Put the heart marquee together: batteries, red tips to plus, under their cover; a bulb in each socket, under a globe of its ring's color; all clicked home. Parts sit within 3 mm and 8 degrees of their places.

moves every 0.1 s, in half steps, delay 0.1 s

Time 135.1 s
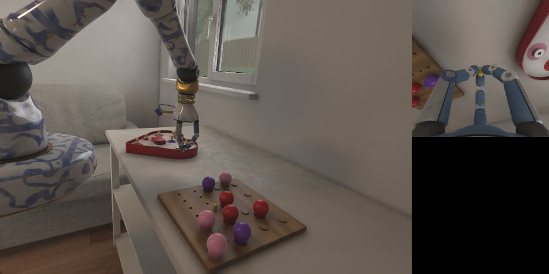C516 R486563442500600500542500591007t500488647i510506647m490505646e457455384

R476500602
R476502599i488492493m511494494
R479508585t500511495i487491492m512493493
R483514567t500509495i488492493m511494494
R490518544i489493493m510494494
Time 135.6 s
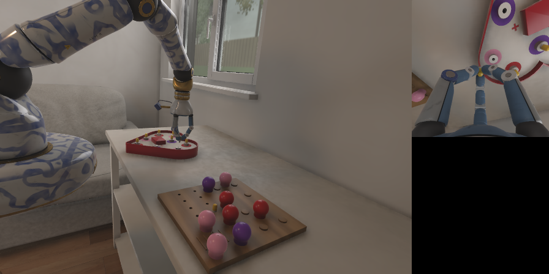C516 R480565468500600499541501591007t500488647i510505647m490505646e457464402

R495520521
R499516506t500509496
R501508502i489493494
R500504500
hold
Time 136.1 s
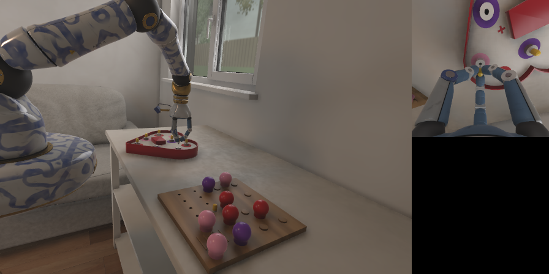C516 R479569472500600500541500591007t500488647i510505647m490505646e457467405

hold
hold
hold
R500508500
R500514500
R500514500
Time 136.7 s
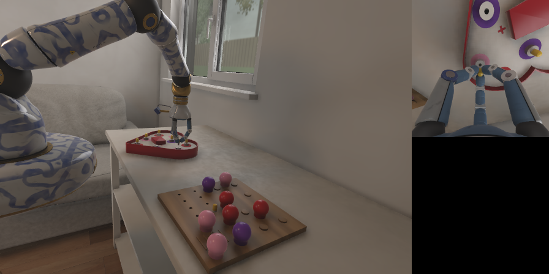C516 R479571472500600500541500591007t500488647i510505647m490505646e457467405

R499510498e508510497
R499510498e509510498
R502512499e506508501
R500508500e502506503
Re501502502
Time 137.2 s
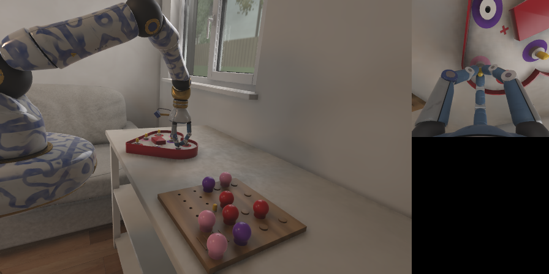C516 R479573472500600500541500591007t500488647i510505647m490505646e459469405

hold
R500500500
R500502500t500511495i486491492m512493493
R500506500t500516491i480487486m519489487
R500510500t500518489i478486484m521488485
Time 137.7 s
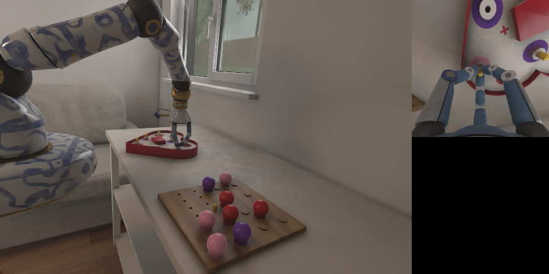C516 R479574472500600500541500591007t500488647i510505647m490505646e459470405

R499514498
R499520498t500520488i475485481m524486482
R499522498t500522487i473484479m526485480
R499526498t500524485i470483475m529483476
hold
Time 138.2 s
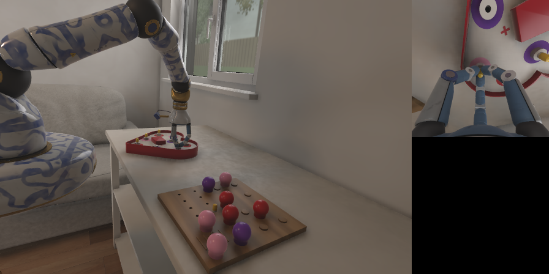C516 R479575472501600501541499591005t500489646i509505646m491505645e459470405

hold
Rm529484477
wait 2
R500514497t500512494i484491490m516491491
R500504497t500499500i499500500m501500500
R500504497i501500500m499500500
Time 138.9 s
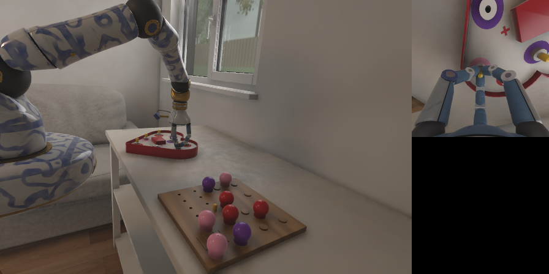C516 R479575472501600500541499591006t500489646i509505646m490506646e459470405

R499504498t500499500i501500500
R499502498t500498499i501500499m499500499
Rt500497499i501501499m499501499
R500494500t500496500i502502499m497502499
R500490500t500498501i502502500
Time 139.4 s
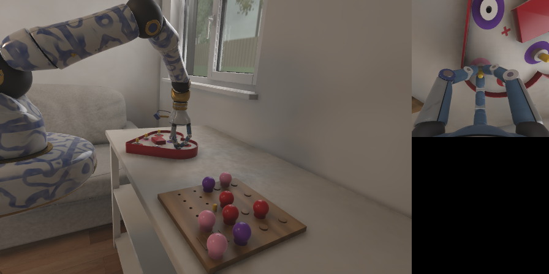C516 R479575472500600500541500591012t500486645i512506646m488507646e459470405

R500476500i503502500m498501500
R500464500t500499501m499501501
R500470500t500498500m499501501
R503486500t500498500i502501501
hold
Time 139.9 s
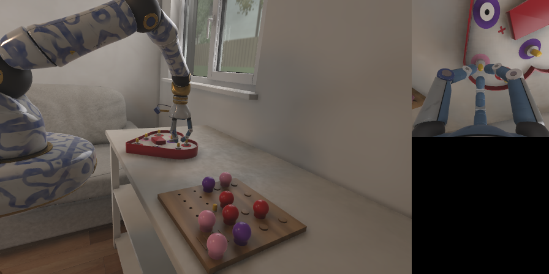C516 R479568472500600500541500591019t500483646i515509646m485509646e457467404

Rm499500501
hold
hold
Rt500504500i496497500m505498500
R500502500
Rt500504500i495497500m505497500
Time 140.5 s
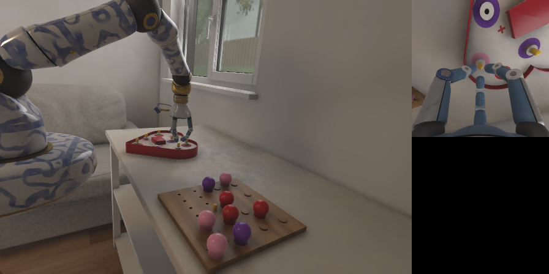C516 R479569472500600500541500591015t500485646i514508647m487508647e458467404

R500502500t500504501i495497500m505497500
R500502500t500504500i495497500m505497500
R500502500t500505500i495497500m505497500
R500502500t500506500i495497500m505497500
R500502500t500505500i495497500m504497500
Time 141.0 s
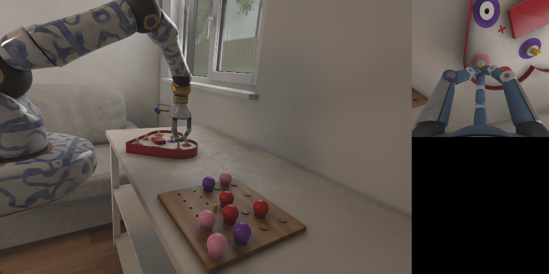C516 R479569472500600500541500591002t500490647i508504647m493504647e458467404

R500504500i498499499m502499499
R500508500t500505497i493496496m508496496
R500512500t500505497i492496496m508495496
R499514498
R499520496t500518490i477487484m523487483
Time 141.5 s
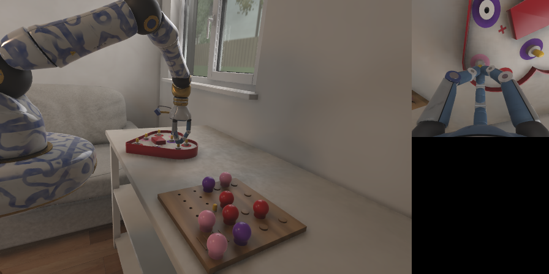C516 R479571472500600500541500591000t500492647i506503647m494503648e458468405

R499528496t500530478i464480464m536479464
R499530496t500536471i458476452m542476451
Rt500532475i461478459m539478458
Rt500528479i464480465m536480464
Rt500525482i468482471m533482470
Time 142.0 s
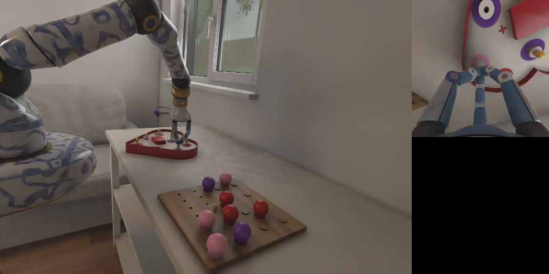C516 R479571472501600501541499591000t500494646i506503647m494503647e458468405

R498522497t500523485i470484475m530483474
R498512497t500514490i479489483m521489483
R499498496t500496497i499500495m501500495
R502488486498502501500t500483500i513508499m487508499
R508478474498504501500t500483502i515508501m485508501
R516478454498506501500
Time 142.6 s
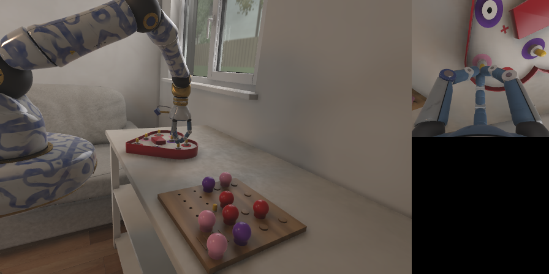C516 R480569469500600500543500590018t500481646i514508645m486508645e458466402

R524484435500508500500t500495501m493504501
R531492415500508500500e507472435
R535496402500508500500i501501500e509476428
R538500397500510500500
R537500395498510501500
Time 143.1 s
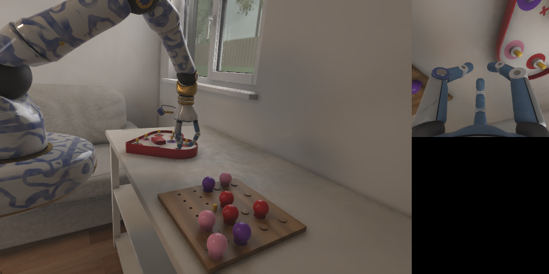C516 R488567446501600501550499587032t500476647i521512647m479512646e459458385

R537500395498508501500
R537500395498508501500
R536500397498510501500
R537500398500510500500e495492436
R537500398500508500500e495496436
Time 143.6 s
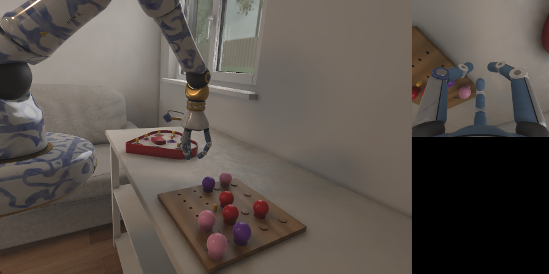C516 R497567421500600500556500583032t500476647i521512647m479512646e458454372

R536500397497508500500e494498442
R538500397497508500500e492500446
R538500397500508500500
R537500395500510500500
R535502399499510498500
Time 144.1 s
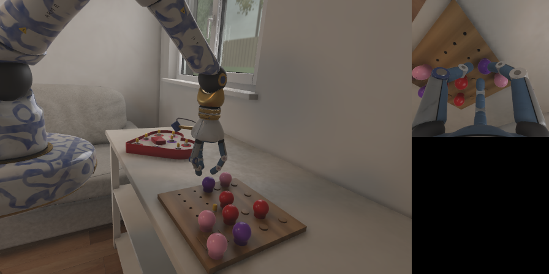C516 R508567390500600501563500577032t500476647i521512647m479512646e455454352

R531504415499508498500
R527504428498506501500
R518508450498506501500
R511510472
R505510486
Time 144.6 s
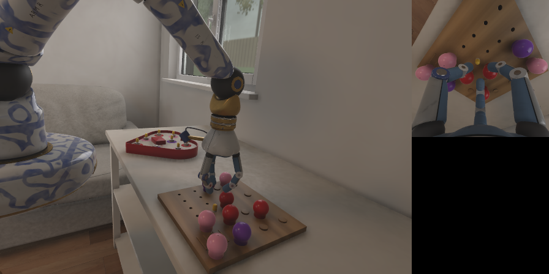C516 R513568373499600500568500574032t500476647i521512647m479512646e455456345

R502508496
hold
R500502503
hold
hold
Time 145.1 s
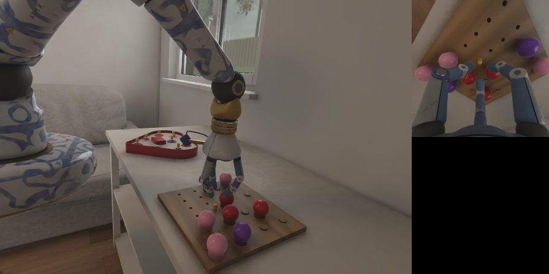C516 R514570372500600500568500574032t500476647i521512647m479512646e456457345

hold
R499522498t500505500i495497500m504498500e508514491
R499544498
R499548498t500505500m504498500
R500538500t500505500i495497500m504498500
R500526500t500505500i495497500m504498500
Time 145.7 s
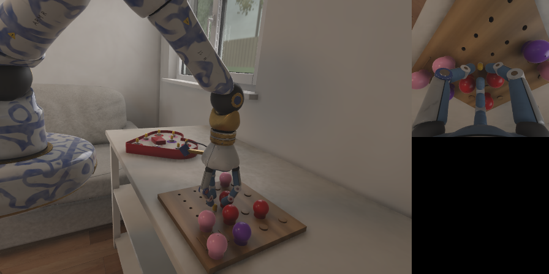C516 R513578372500600500568501574022t500481647i516509647m483510646e460462344

R500514500t500505500i495497500m504498500
Rt500505500i495497500m504497500
Rt500505500i495497500m504497500
Rt500505500i495497500m504497500
Rt500500499i499500499m502499500
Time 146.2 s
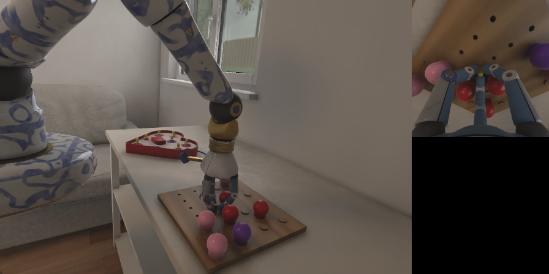C516 R513581372500600500568500574009t500488647i511506648m488507647e460463345

Rt500505497i493496496m506497497
Rt500510495i487492492m511494493
hold
R500500500i488493493
hold
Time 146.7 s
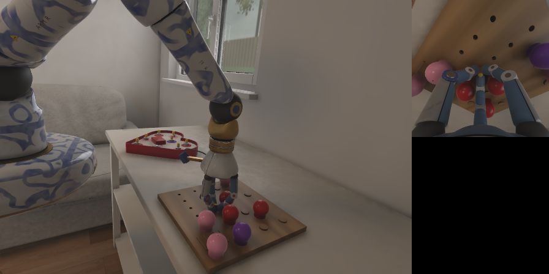C516 R513581372500600500568500574007t500489647i510505647m489506646e460463345

R500498500
R500488500
R500474500
R500454500500504500500
R496438505500508500500
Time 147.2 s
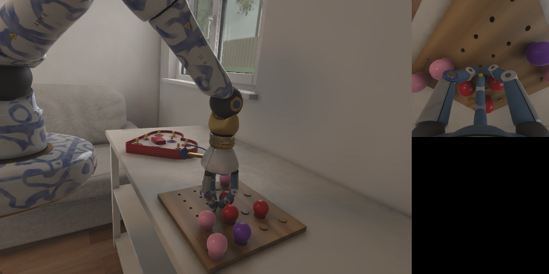C516 R513577372500600500568500573007t500489647i509506647m489506646e459461344

R480434530500510500500
R464444562500512500500t500509495
R452466583500512500500
R446488592501512502500t500510495i487492492m512493493e489476546
R443498594501512502500t500508496i489493493m510494494e494484546
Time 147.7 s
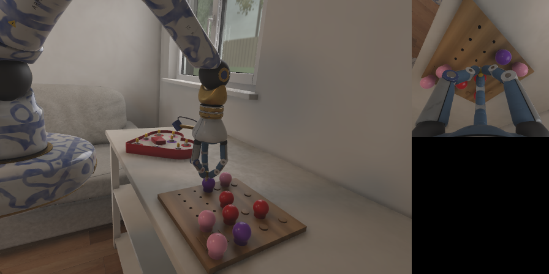C516 R505564386501600500575500566007t500489646i509506647m489506646e452450352

R442500597501514502500i488492493m511493494e494486552
R442500597501514502500i489493493m510494494e494488556
R443498594501512502500t500509495i487492492m512493493e494490556
R443500594501512502500t500511494i486491491m513492492e494492556
R443500594500512500500t500509495i488492492m512493493e494496559
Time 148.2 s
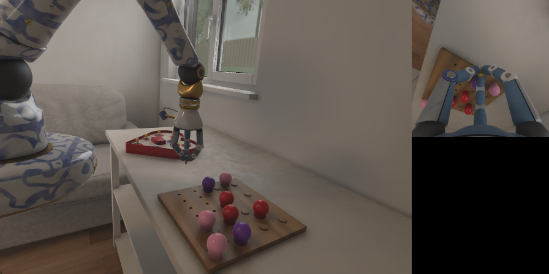C516 R490563412500600500583500556007t500489646i509506647m489506646e450446366

R441500596500512500500i488493493m511494494e494498559
R441500596501512502500t500510495i487492492m512493493
R444500596501514502500t500511495i486491491m514492492
R444498596501514502500t500510495i487492492m512493493
R442498597502512499500t500509496i489493493m511494494
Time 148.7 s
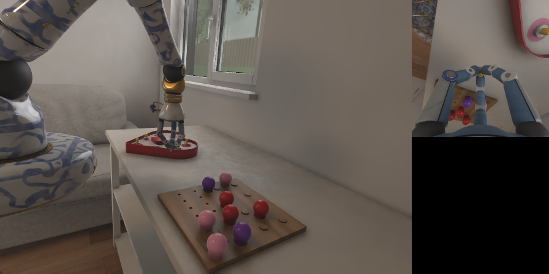C516 R473563442500600499590501544007t500489646i509505647m489506646e447446387

R443500594502512499500t500510495i487492492m512493493
R443500594501512502500t500511494i486491490m514492491e491520562
R444502593501512502500t500508496i489493493m510494494e491524559
R452508580500512500500i489493494e490524557
R462514563502510499500
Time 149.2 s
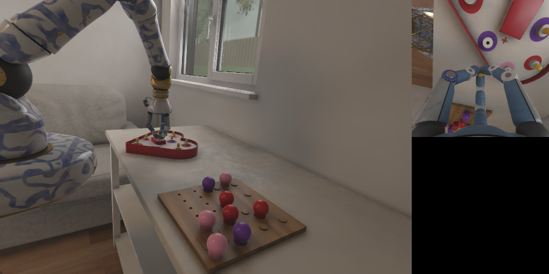C516 R459564465500600499594500535007t500489646i509505647m489506646e444450401

R475520541503508500500
R487522519
R496516508i489493493
R498510501
hold
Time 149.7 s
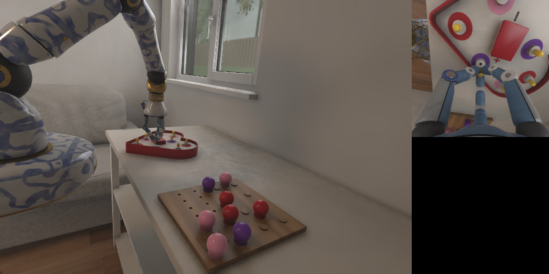C516 R455569473500600500595500530007t500489646i509505647m489506646e443455410

R502500499500502500500
R502500499
R500500500500500500500
hold
hold
R500506500
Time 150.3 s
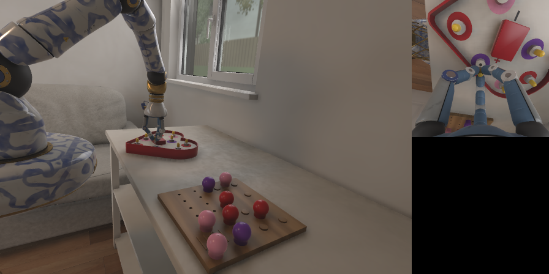C516 R455569473500600500596500530007t500489646i509505647m489506646e443455410

R500512503
R500512503
R500510500
R499510498
R500512500
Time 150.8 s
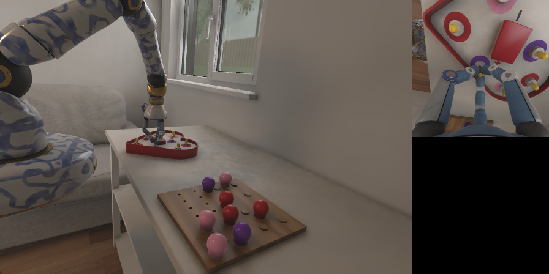C516 R455572473500600500596500530007t500489646i509505647m489506646e444457411

R500508500
hold
hold
R500506500t500510495i487492492m512492493
R500512500t500516491i480488486m519489487
R500514497t500518490i478487484m521487485
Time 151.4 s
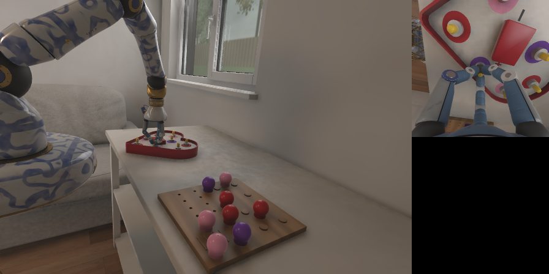C516 R455574473500600500596500530006t500489646i509505647m489506646e444458412

R500520497t500520488i476485481m524486482
R500522497t500522487i473484479m526485480
R500524497t500524484i470483475m528484477
R499524496m528484478
hold
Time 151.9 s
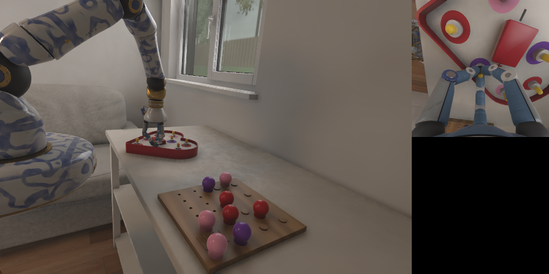C516 R455575473500600501596500530005t500490646i509505646m490506645e444458413

Rt500523485i471483476
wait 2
R502510499t500520489i474485481m524486483
R502498499t500517491i477487484m522487486
R502496499t500516491i479488486m520489487
R502496499t500515491i481489487m518490488
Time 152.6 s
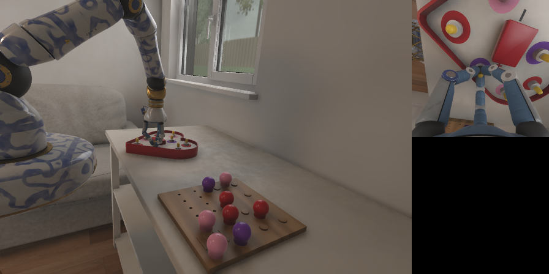C516 R455575473500600500596500530005t500490646i509505646m490506645e444458412

Rt500514492i482490488m517490489
Rt500514493i482490489m516491490
Rt500513493i483491489
Rm515492491
Rt500510495i487493493m512494494
R500498500t500503498i496498498m504498498
R500500500t500499500i501500500m499500500
Rt500499500i501501500m499500500
R502496499t500499500i501501500m499501500
R504482495t500498500i502501500m498501500
R510468490t500494499i506503499m495503499
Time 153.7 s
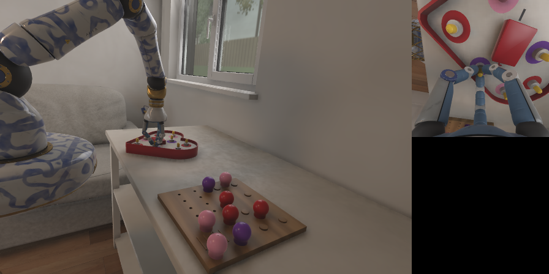C516 R455574473500600500596500530011t500487647i511506647m488507646e444458412

R528466474t500488499i511506499m490506500
R548472454502500499500t500485500i514508500m486508501e516480454
R566484439t500483500i515510500m484510501e523484443
R578492427502500499500t500487500i512507500e524490442
R581498425502500499500i507505500e526494444
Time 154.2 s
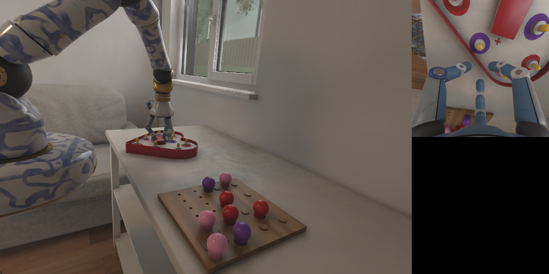C516 R465567463501600501596499530042t500471647i525514647m474514647e446453402

R583500424502500499500t500497500
R583500424502500499500m499500500
R581500425502500499500
R583500424503500498500
R583500424
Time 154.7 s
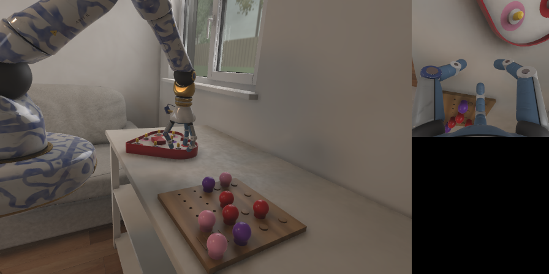C516 R487567443501600503595498530058t500463646i531518646m468518647e453452387

R583500424502502499500
R581500425502502499500e525520447
R581500425503500498500e525524447
R580500426e522524452
R571502435500500497500e519524461
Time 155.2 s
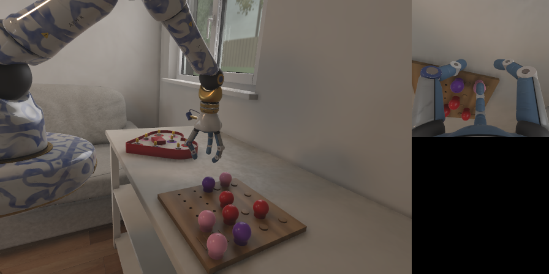C516 R509567422502600506596496529058t500463646i532519646m468518647e460457372

R558506447500500497500
R540508463
R523510478502502499500
R511510492
R503508498
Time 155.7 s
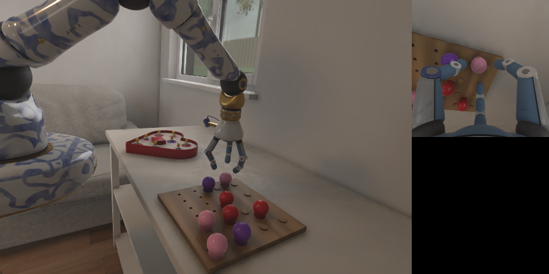C516 R523568409503600507596495529058t500463646i532519646m468518647e464463365

R500504500
hold
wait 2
R500502500
hold
hold
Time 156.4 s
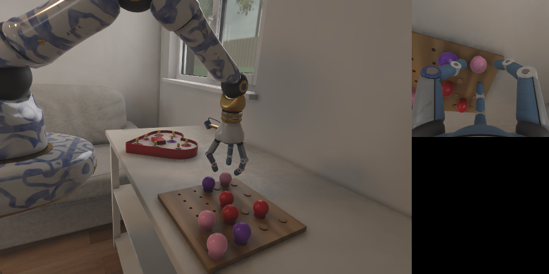C516 R523570409503600507596495529058t500463646i532519646m468518647e465463365

hold
R499514498t500504500i496497500m505498500
R498530497
R499534498t500504500i496497500m505497500
R500528500t500504500i496498500m505497500
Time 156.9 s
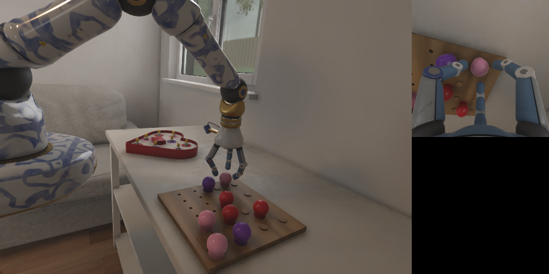C516 R523574408503600507596495529050t500466646i528516646m472517647e466465365

R500518500t500504500i496498500m504497500
R500510500t500504500i496498500m505497500
R499506498t500504500i496498500m505497500
Rt500504500i496498500m505497500
R500500500t500504500i496498500m505497500
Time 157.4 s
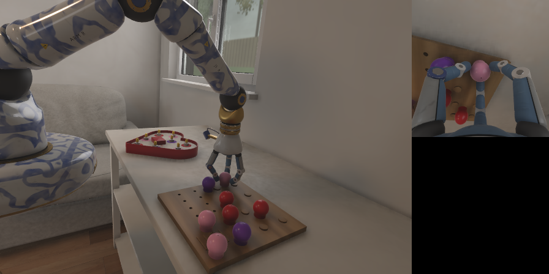C516 R523578408503600507596495529036t500473647i523513647m478512647e467467366

Rt500501500i498499499m503499499
Rt500505498i493496497m508496496
Rt500509496i488493494m513493493
Rt500511496i486492494m514492493
hold
hold
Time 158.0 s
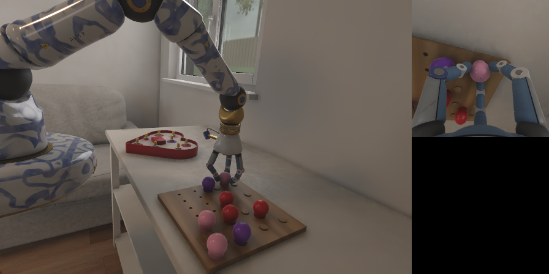C516 R523578408503600507596495529034t500474646i522512646m480512646e467467366

R500498500t500508497i489494496m511493495
R500488500t500507498i491496497m508494497
R500474500
R500456500m509494496
R495442506i492495497
R481442534
